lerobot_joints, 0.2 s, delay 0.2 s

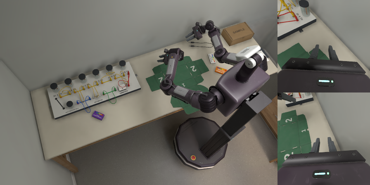R joints 53 -4 67 47 -70 -92 143, 676 -233 1003, 36 67 -65, 88 -48 0, 27. L joints 62 16 -71 74 -67 -73 -24, 653 90 1002, 65 31 -69, 51 -85 10, 33. Torso joints 837. Base. Camera -156 898 2612, 37 -27 -89, -59 -80 0
{"right_j1.pos": 53.3, "right_j2.pos": -4.2, "right_j3.pos": 67.1, "right_j4.pos": 47.2, "right_j5.pos": -69.7, "right_j6.pos": -92.0, "right_j7.pos": 143.4, "right_grip.pos": 24, "left_j1.pos": 62.3, "left_j2.pos": 15.6, "left_j3.pos": -71.1, "left_j4.pos": 74.1, "left_j5.pos": -66.5, "left_j6.pos": -73.0, "left_j7.pos": -24.0, "left_grip.pos": 30, "t1.pos": 837.0, "forward.pos": 0.0, "left.pos": 0.0, "turn_left.pos": 0.0}

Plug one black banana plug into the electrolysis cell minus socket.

{"right_j1.pos": 53.5, "right_j2.pos": -3.9, "right_j3.pos": 68.2, "right_j4.pos": 47.1, "right_j5.pos": -70.4, "right_j6.pos": -92.6, "right_j7.pos": 143.3, "right_grip.pos": 24, "left_j1.pos": 62.1, "left_j2.pos": 15.0, "left_j3.pos": -70.6, "left_j4.pos": 74.0, "left_j5.pos": -67.2, "left_j6.pos": -73.8, "left_j7.pos": -23.7, "left_grip.pos": 30, "t1.pos": 837.0, "forward.pos": -9.3, "left.pos": -62.7, "turn_left.pos": -3.4}
